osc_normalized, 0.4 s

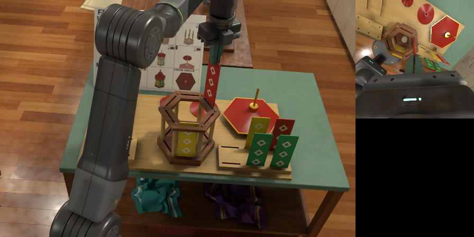R 635 -11 356, 0 0 -100, 85 -53 0, 3. Base. Camera -237 -355 1039, 63 32 -71, 51 -86 6

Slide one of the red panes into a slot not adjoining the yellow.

[0.007, 0.001, -0.098, 0.000, 0.000, 0.000, 1.00, 0.000, 0.000, 0.000]
